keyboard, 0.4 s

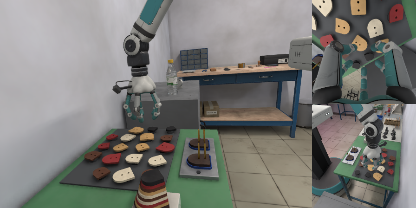R -62 212 655, 1 100 -1, 26 0 97, 65, tips 0 -41 146, 38 -12 147, 23 33 147, -24 33 147, -39 -12 146. Base. Camera 303, -2 26 97, 100 9 0

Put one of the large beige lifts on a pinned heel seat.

> a35 f38 w48 e21
